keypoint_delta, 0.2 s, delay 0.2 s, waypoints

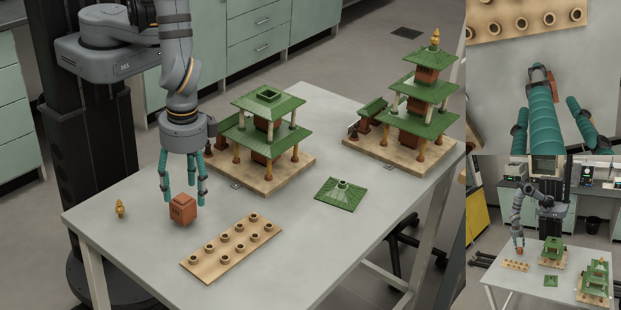R -101 760 959, 0 100 1, -18 1 -98, 73. Camera 856, 0 57 82, 100 0 0

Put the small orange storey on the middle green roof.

R501504500500501498500500498
